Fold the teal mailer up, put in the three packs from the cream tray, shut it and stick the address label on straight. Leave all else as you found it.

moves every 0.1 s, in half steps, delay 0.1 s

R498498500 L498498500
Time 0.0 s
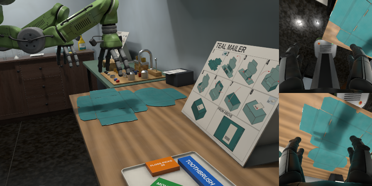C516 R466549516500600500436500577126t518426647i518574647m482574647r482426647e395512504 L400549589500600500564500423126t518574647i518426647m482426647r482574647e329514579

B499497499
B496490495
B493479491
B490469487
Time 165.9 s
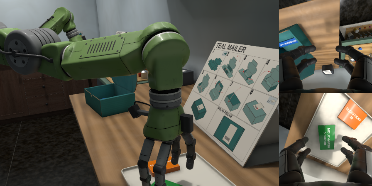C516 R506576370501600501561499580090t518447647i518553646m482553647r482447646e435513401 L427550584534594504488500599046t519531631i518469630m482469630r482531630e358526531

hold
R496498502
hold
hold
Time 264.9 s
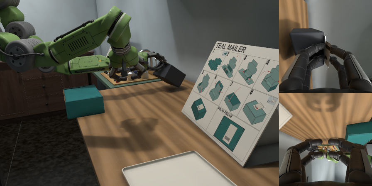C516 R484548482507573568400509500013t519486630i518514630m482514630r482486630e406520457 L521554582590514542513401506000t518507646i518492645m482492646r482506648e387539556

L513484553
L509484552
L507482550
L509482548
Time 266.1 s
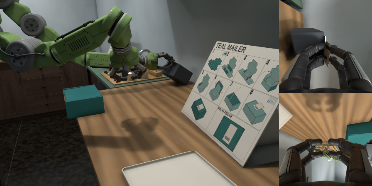C516 R484548482506573568400509500013t519486630i518514630m482514630r482486630e406520457 L534559606590514542512401506000t518507646i518492645m482492646r482506648e404528566

L486496495
L482500493502500498500
L477502489
L475504487
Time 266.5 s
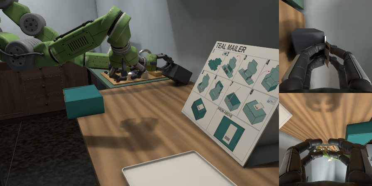C516 R484548482506573568400509500013t519486630i518514630m482514630r482486630e406520457 L532561605590513542512401506000t518506646i518492645m482493645r482506647e402530566

L473506488500500500500
L475506487
L475508487
L475510487502500500500
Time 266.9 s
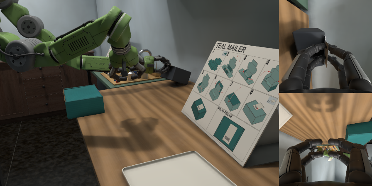C516 R484548482506573568400509500013t519486630i518514630m482514630r482486630e406520457 L528563603590514542512401507000t518506646i518493645m482493645r482505647e398533564

L475512489500500502500
L477512491
L479514491
L479514491500500502500
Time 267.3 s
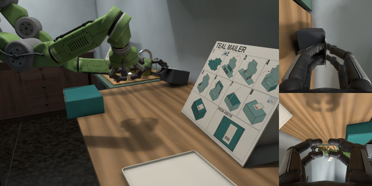C516 R484548482507573568400509500013t519486630i518514630m482514630r482486630e406520457 L525566601589515542514401507000t518505646i518494645m482494645r482505647e395535563

L482516493
L484518495500500502500
L488518497500500504500
L492514498
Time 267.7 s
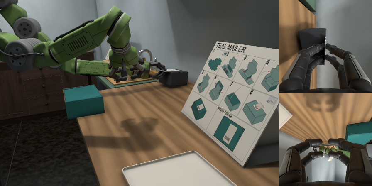C516 R483548482507573568400509500013t519486630i518514630m482514630r482486630e406520457 L522570600589518543516402508000t518505645i518495644m482495645r482505647e393537563

hold
hold
hold
L504502506
